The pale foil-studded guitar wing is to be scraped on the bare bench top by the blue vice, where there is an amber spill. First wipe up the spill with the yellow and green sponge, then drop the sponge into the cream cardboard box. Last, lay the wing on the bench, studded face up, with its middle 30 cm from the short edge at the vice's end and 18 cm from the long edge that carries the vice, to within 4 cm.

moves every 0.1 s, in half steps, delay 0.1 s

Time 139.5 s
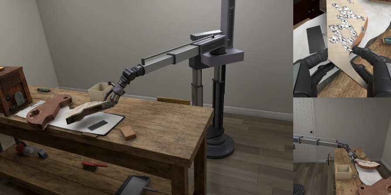C524 R421671619433569472461500592036t518475646i518527646m482520645r482475646e478629653

R609496492500504503500
R610496491500504503500
R611496492498504501500
R611496492498504501500
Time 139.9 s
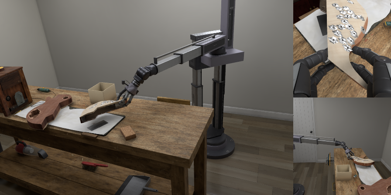C524 R444671617432569474464499593036t518475646i518527646m482520645r482475646e500629651

R608496495500506503500
R609496492
R610496491500504503500
R611496492498504501500
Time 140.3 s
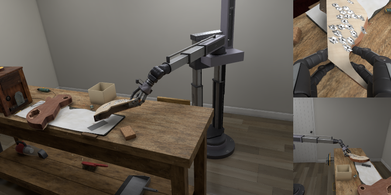C524 R467671615432569477467499594036t518475646i518527646m482520645r482475646e522629650

R609496492498504501500
R611496492501504502500
R609496492500506503500
R609496492
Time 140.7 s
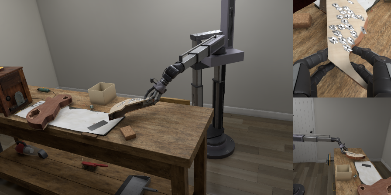C524 R490671614431569479470499595036t518475646i518527646m482520645r482475646e544629648

R610496494498504501500
R609496492500504503500
R606496492501504502500
R600496491500504503500
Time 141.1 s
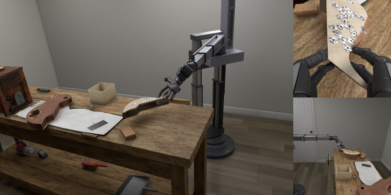C524 R513671612430569481473499596036t518475646i518527646m482520645r482475646e565629646

R590496495498504501500i499465485m499476491
R578496497498504501500
R564496495
R550496497501502502500
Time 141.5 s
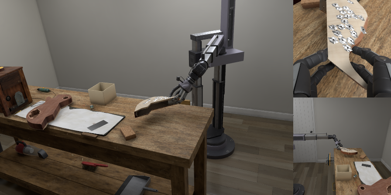C524 R531671611430569483476499597036t518475646i518527646m482520645r482475646e583629645

R537496497
R524496498
R514496498
hold
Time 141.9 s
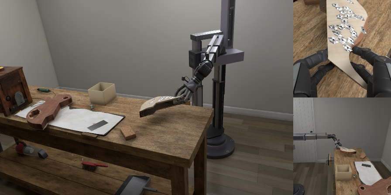C524 R538671611430569484477499597036t518475646i518527646m482520645r482475646e590629644

hold
hold
hold
hold
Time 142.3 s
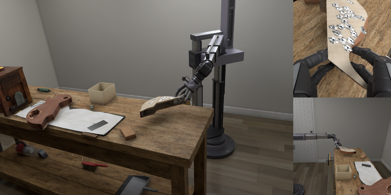C524 R539671611430569484477499597036t518475646i518527646m482520645r482475646e591629644

R500504500e500506500
R500520500e500522500
R500538500e500538500
R501550502i499464484m499477491r499532486e499546498
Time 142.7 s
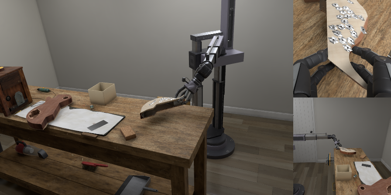C524 R539674611430570484477499597036t518475646i518527646m482520645r482475646e591630644

R501554502e499546498
R501550502e500546500
R500538500e506546500
R500520500e506526500
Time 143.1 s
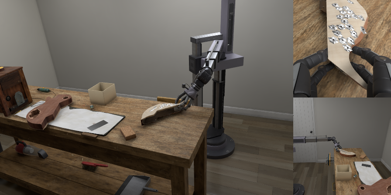C524 R539685611431570484477499597036t518475646i518527646m482520645r482475646e590641644

Re503508500
Ri499465485m499477492r499532486
hold
hold
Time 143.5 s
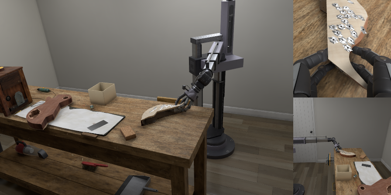C524 R538687611430569484477498597036t518475646i518527646m482520645r482475646e591644644

R502500499500500500500t500515495i499476492m499485496r499522493
Rt500504499i500494499m500496499r500505499
Rt500499500i500501500m500501500r500499500
Rt500499500i500502500m500501500r500498500
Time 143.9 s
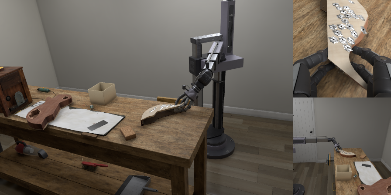C524 R539687611430569484477498597037t518474646i518528646m482521645r482475646e591644644

Rt500498500i500502500m500502500r500497500
Rt500498500i500503500m500502500r500497500
Rt500493500i500507500m500510500r500492501
Rt500488500i500512500m500519500r500485500
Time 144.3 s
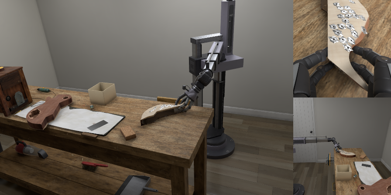C524 R539687611430569484476498597043t518472646i518531646m482524645r482472646e591644644

Rt500484500i500516500m500526500r500482500
Rt500487500m500517500r500486500
Rt500492500i500507500m500508500
hold
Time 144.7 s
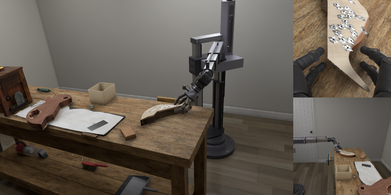C524 R539687611429569484477498597075t518455646i518546646m482548646r482454646e591644644

Rm500500501
hold
hold
hold
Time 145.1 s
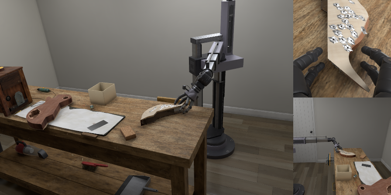C524 R539687611429569484477498597079t518453646i518547646m482548647r482453646e591644644

R500496500
R500488500e499486498
R500472500e499472498
R500458500e502460499
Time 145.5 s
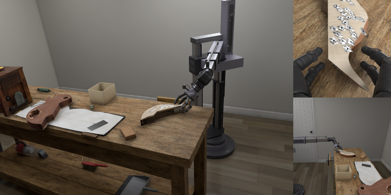C524 R539685611430569484477498597079t518453646i518547646m482548647r482453646e591643644

R500444500e504454499
R500440500e506454500
R500442500e504454499
R500448500e502456499
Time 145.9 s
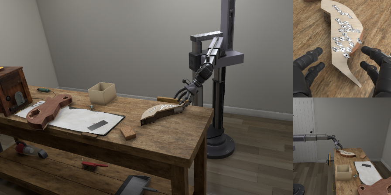C524 R539674611428568484477498597079t518453646i518547646m482548647r482453646e591634644

R499448498e500454500
R500454500e496454498
R500468500e493460498
R500486500
